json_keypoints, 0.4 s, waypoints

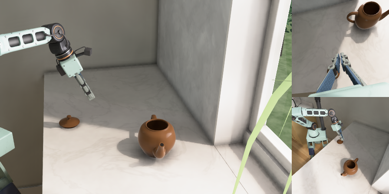R 350 354 170, 27 32 -91, 77 -63 0, 6. Camera 1169 -593 809, -45 76 -46, 85 52 2
{"arm": {"points": [318.4, 315.2, 279.4, 340.4, 361.8, 170.3, 360.4, 345.4, 170.4]}}

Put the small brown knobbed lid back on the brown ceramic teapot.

{"arm": {"points": [233.0, 286.8, 248.2, 237.2, 345.0, 139.2, 286.7, 311.7, 139.7]}}
